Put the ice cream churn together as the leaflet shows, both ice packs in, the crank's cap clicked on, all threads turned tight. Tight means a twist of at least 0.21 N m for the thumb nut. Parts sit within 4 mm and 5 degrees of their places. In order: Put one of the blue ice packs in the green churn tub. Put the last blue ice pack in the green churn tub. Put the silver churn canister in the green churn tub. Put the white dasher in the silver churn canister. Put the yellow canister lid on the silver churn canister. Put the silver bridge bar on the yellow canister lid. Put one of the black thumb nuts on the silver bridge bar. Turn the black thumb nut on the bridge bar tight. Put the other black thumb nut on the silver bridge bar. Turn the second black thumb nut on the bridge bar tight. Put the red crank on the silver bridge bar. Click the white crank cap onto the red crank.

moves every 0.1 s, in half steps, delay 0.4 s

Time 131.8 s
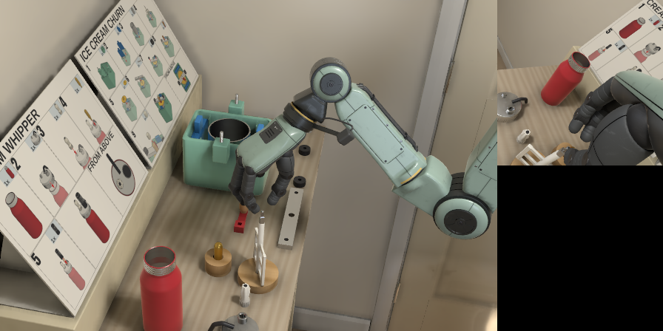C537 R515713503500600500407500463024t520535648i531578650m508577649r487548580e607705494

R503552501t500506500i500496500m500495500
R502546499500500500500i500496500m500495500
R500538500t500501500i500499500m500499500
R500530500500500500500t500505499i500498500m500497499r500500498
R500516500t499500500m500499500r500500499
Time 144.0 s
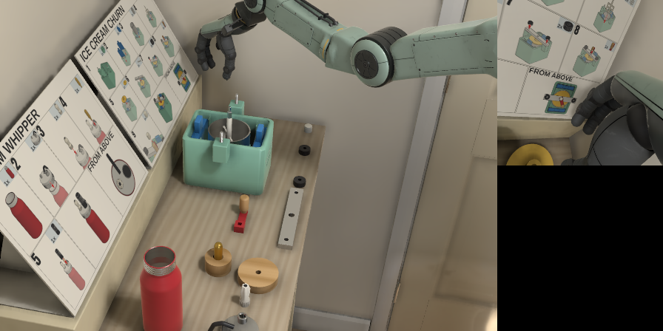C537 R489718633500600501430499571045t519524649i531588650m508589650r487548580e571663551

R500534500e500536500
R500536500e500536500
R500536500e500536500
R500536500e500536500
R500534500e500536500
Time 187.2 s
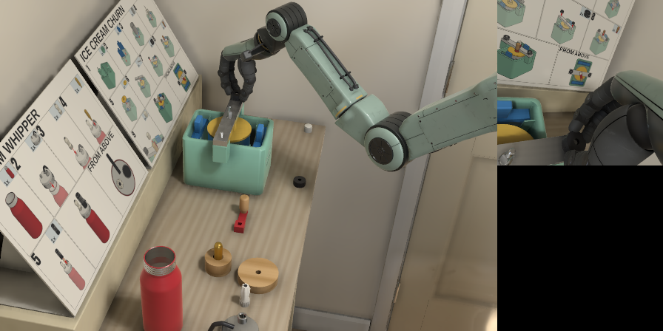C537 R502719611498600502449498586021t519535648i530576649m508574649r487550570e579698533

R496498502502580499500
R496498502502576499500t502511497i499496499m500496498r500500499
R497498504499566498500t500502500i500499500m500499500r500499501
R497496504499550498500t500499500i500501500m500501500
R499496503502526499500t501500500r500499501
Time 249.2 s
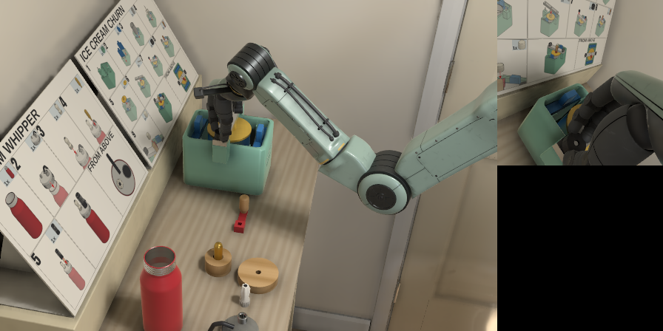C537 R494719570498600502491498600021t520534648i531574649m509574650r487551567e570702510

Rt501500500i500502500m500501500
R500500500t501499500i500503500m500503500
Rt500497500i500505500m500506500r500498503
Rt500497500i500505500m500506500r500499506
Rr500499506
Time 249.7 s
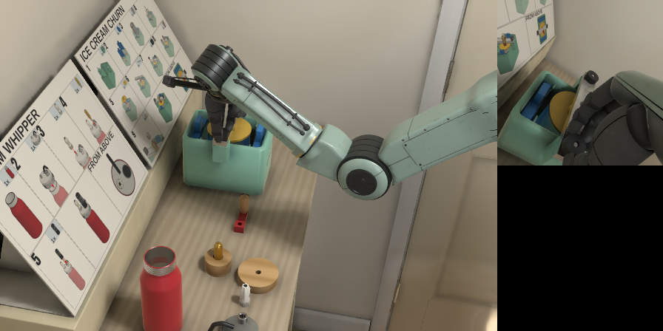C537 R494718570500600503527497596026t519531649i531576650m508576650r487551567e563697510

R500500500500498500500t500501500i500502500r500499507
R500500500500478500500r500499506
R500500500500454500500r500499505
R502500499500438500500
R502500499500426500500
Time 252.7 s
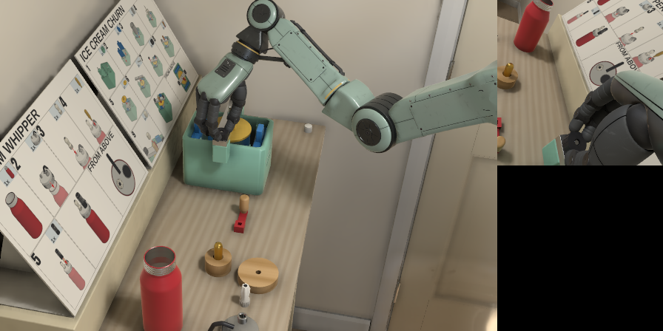C537 R494719570497600498415497448020t518537648i530577649m508575649r487549576e578696535

R497498499500582500500
R497498499501582502500t503517495m500494498r500501497
R497498499503580501500
R497498499502580499500
R496498500502582499500r500501498
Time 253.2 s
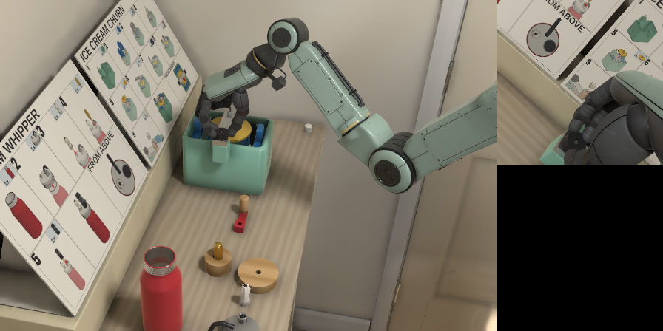C537 R494719570497600500402497521020t519537648i531577649m508574649r487550571e584707521

R496498502502582499500
R498498501500580500500
R496498502500580500500
R497498504501582497500t502515496m500495498
R497498504501574497500t501507498i499497499m500498499
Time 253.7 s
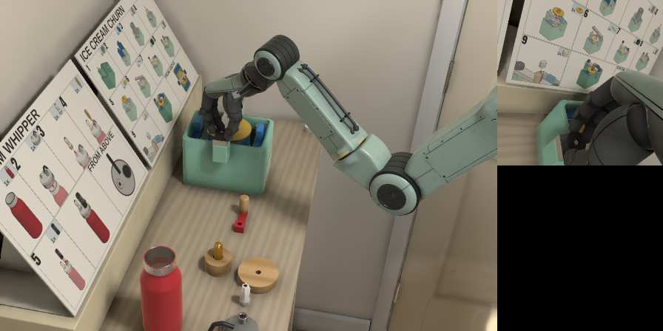C537 R494719570498600501444498583020t519536648i531577649m508574649r487551568e579708512

R499498503502564499500t501500500i500501500m500501500
R499498503502542499500t501500500
Rt501500500i500501500m500501500
Rt501500500i500502500m500501500
R499498503500502500500t501499500i500503500m500502500
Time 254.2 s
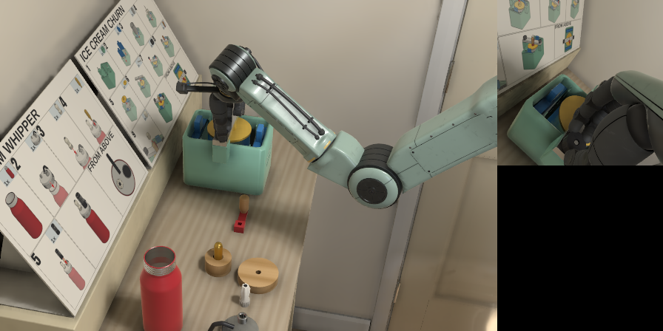C537 R494719570499600502513498599021t519535648i530576649m508574649r487551567e565699510

Rt501497499i500504500m500504500
Ri500502500
Rt502498499
R502500499500482500500t501500500i500499500
R502500499500458500500
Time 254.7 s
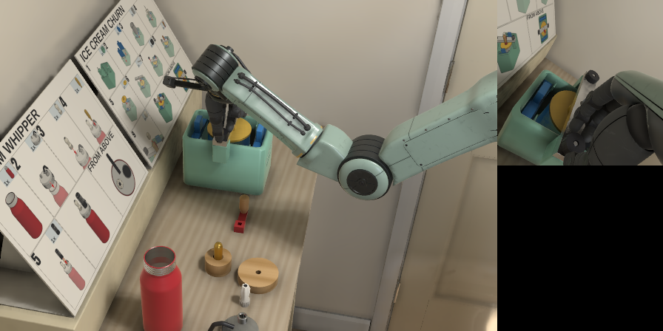C537 R494719570500600502526498596027t518532649i531580649m508576649r487551567e563697510

R502500499500440500500t500500501i500500501m500502501r500498505
R500500500500428500500i500501501m500503501r500499506
R500500500501422502500i500502501r500499508
R503500501501420502500i500501500r500499507
R502500499501420502500r500499506
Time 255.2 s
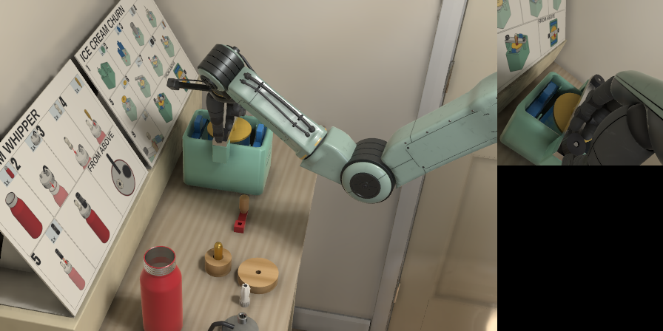C537 R493719570500600502505498600030t520530648i531580649m508579649r487551567e569702510

R500500500501422502500r500499504
R500502500498420501500
R500500500498420501500
R500500500498420501500
R500500500498420501500
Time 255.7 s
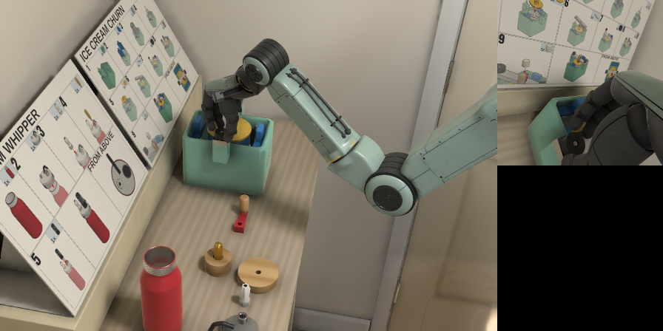C537 R493718570498600503436497577033t520530649i531582650m508582650r487549578e581709514

R501500502498420501500
R501500502498420501500
R500500500498420501500
R500498500498420501500t500501500i500499500
R500498500497422499500t500504500i500495500m500496500
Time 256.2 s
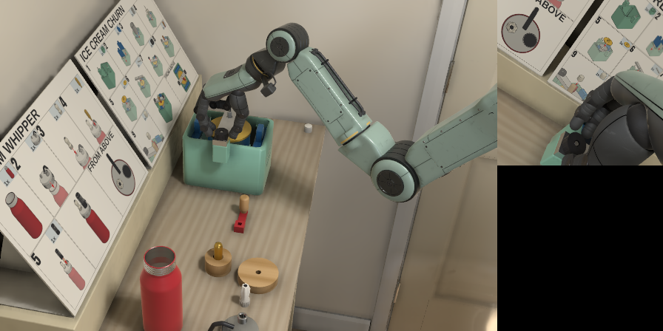C537 R493719570497600501401497511033t520530649i531582650m508582650r487549580e583705525

R500500500497424499500t500505500m500495500
R500498500499430498500t500505500i500494500m500495500
R502498499499438498500t500501500i500499500m500499500
R501498497500472500500t500505499i500497499m500499499r500500499
R500498500500522500500t500512497i499495498m500495498r500500497
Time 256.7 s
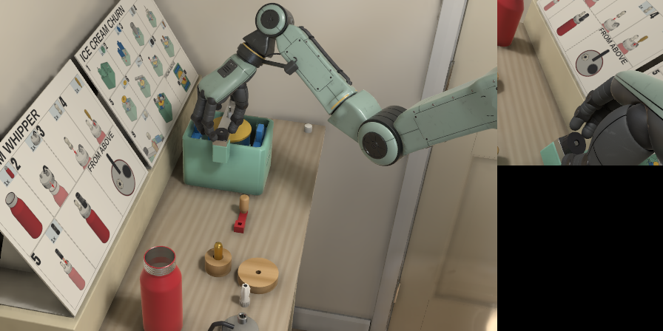C537 R493719570497600499420497440029t520532649i531579650m508580650r487549580e574690539

R500500500500554500500t501515496i499493498m500494498r500500496
R499500498500568500500t501512496i499495498m500495498
R499500498498576501500t502514496i499494498m500494498r500500497
R499500498498578501500t502516495i499493498m500493497r500500497
R499498498500580500500r500500497
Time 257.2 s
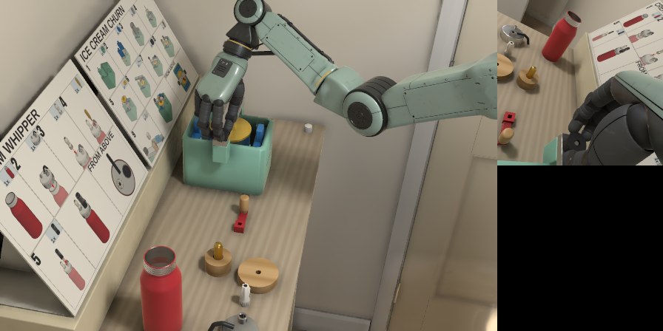C537 R494719570498600498434497425021t520536648i531575650m508577649r487549578e572688540

R497498499500582500500t502517495i499492498m500492497r500501497
R498498501500580500500r500501497
R498498501502580499500
R498498501502576499500t501510498i499496499m499496499r500500499
R498498501502566499500t500501500i499500500m500499500r500499501
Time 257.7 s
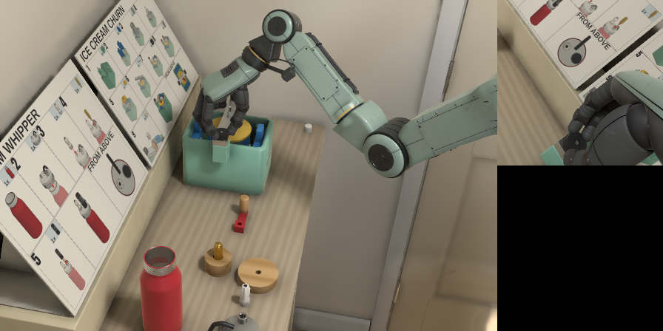C537 R494719570497600499401497489020t520536648i531575649m508576649r487549573e582704527

R498498501502548499500t500499500i500501500m500501500r500499502
R499498503502524499500i500501500
R501500502i500501500m500501500r500500501
Rt500500499i500502500m500502500
R500500500t500497500i500504500m500504500
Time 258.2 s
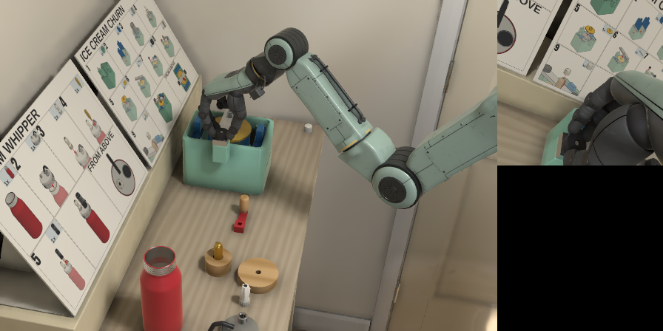C537 R493719570497600501417497555022t519535649i531575650m508577649r487549571e583709516

Rt500497500i500504500
hold
R500500500500490500500i500502500m500501500r500500503
R500500500500470500500i500502500m500501500r500500505
R500500500500452500500t500499500r500500505
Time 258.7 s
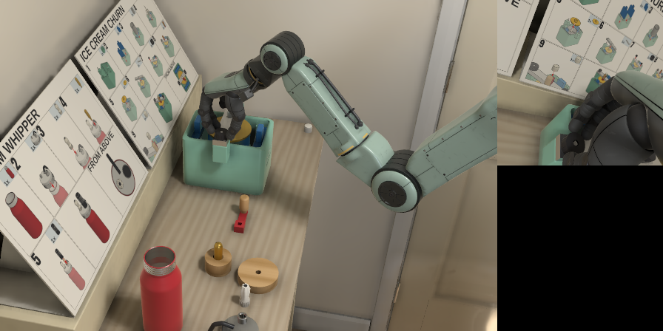C537 R493718570497600502420497560030t519531648i531579650m508580649r487549572e583709516

R501500502500438500500r500500504
R503502501500430500500
R502500499498428501500r500500502
R500498500498428501500
R500500500498428501500
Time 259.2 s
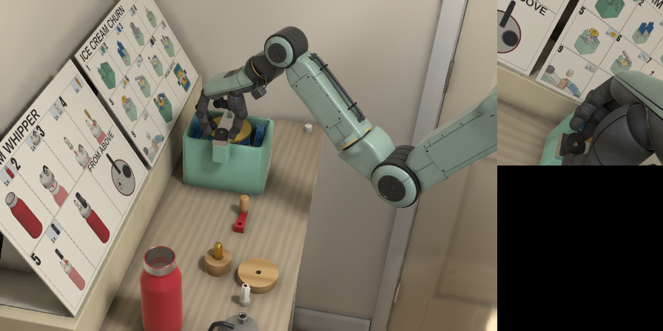C537 R493719570497600501405497530033t519530648i531582650m508582649r487549578e583707521

R501500502498428501500
R501498502500430500500
R500498500500430500500t500503500i500498500m500498500
R500500500500428500500i499499500m500499500
R500500500500432500500t501512498i499495499m500495499r500500498
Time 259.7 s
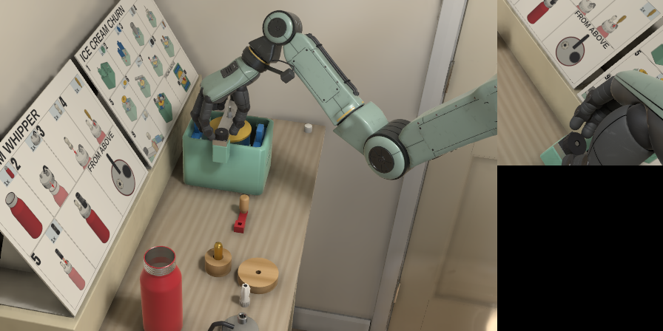C537 R494719570497600499407497463033t519530648i531582650m508582649r487549580e579698533

R500500500500442500500t500501500i500498500m500499500r500499500
R500500500499458498500t500505499i500498500m500498500r500500499
Rt500509498i500497499m500497499r500500497
R499500498500496500500t500509498
Rt499497501i500501501m500501501r500500502
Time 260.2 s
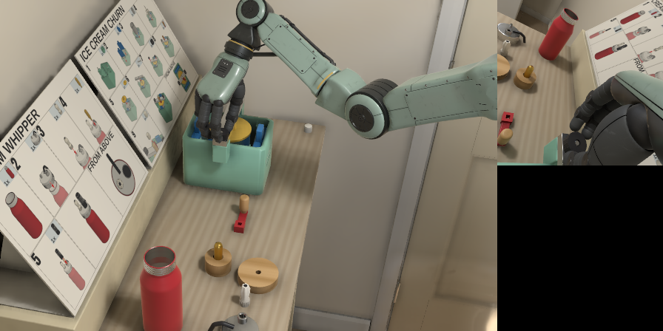C537 R494719570498600498448497415024t520536648i530578649m508579649r487548579e568681543

Rt499500500m500501501
Rt500513497i499496500m499495499r500500501
Rt502525492i499489497m499489496r500500496
Rt502530489i499487495m499487494r500500496
Ri499490496r500500496
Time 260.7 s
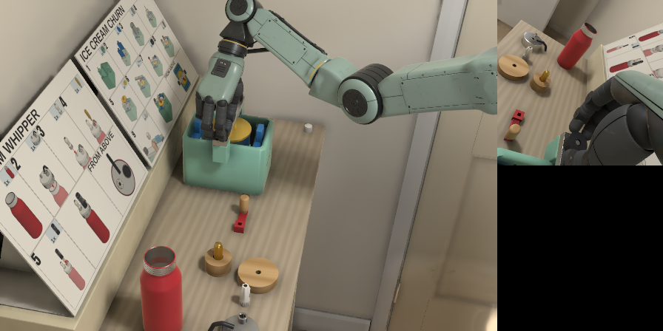C537 R494719570498600497456497410025t520534648i530578650m508579649r487548579e566678544

Rt502529489i498488496m500486494r500500497
R498498496500514500500m500486495r500500497
R497500499500538500500r500501497
R497500499500558500500r500501497
R497500499500570500500
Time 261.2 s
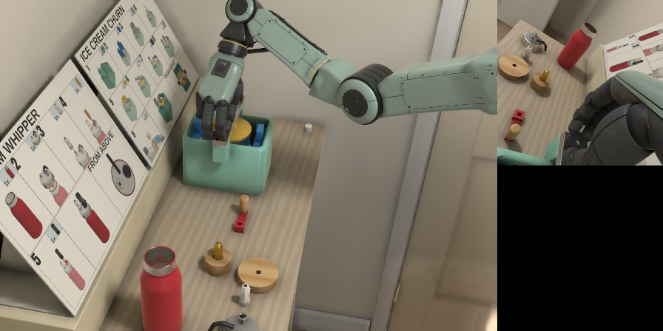C537 R494719570498600498456497410019t521538648i530575649m508577649r487548574e566678544

R497500499498574501500r500501497
R497500499499576503500
R497500499501578502500
R497500499500578500500r500502499
R496500500500578500500
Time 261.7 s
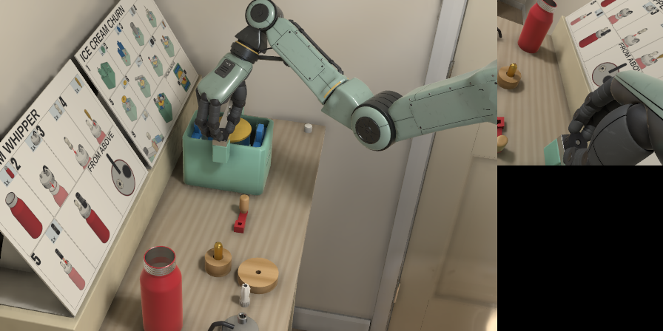C537 R494719570498600498416497445019t521538648i530575649m509577649r487550570e576693537

R496500500500578500500
R496500502501578502500
R496500502503576501500
R496500502502572499500t506530489i499491497m499485494
R497500504500546500500
